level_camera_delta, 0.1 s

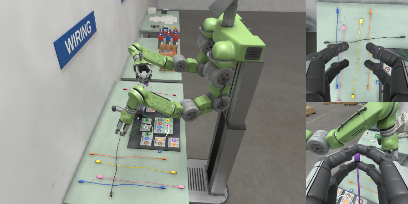R -40 612 1049, 28 31 -91, -96 0 -29, 0, tips 18 -3 145, 18 6 146, -18 8 146, -18 -8 146. L -173 803 844, -41 91 3, 8 0 100, 29, tips 18 23 147, 18 -23 147, -18 -23 147, -18 23 147. Base. Camera 1925, 0 59 81, 100 0 0

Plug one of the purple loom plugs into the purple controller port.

R500500500t500536470i500450450m500449450r500551451 L500500500t500500500i500500500m500500500r500500500 B500500500
